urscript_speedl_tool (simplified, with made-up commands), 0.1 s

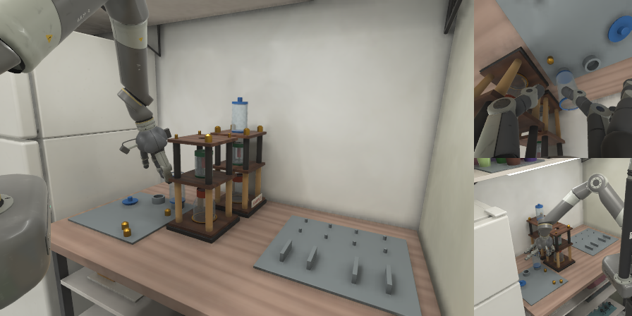R -248 258 886, 22 95 22, -54 -7 84, 32, tips 0 -29 176, 30 125 157, 0 27 178, -30 120 161. Base. Camera 417, 0 21 98, 100 -2 0

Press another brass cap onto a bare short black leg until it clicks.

speedl(in_tool([0.060, -0.014, 0.186, 0.00, 0.00, 0.00]), a=5)
rq_move(202)
set_thumb([0.000, 0.000, 0.000])
set_index([0.000, 0.000, 0.000])
set_middle([0.000, 0.000, 0.000])
set_ring([0.000, 0.000, 0.000])
set_base([0.000, 0.000, 0.00])
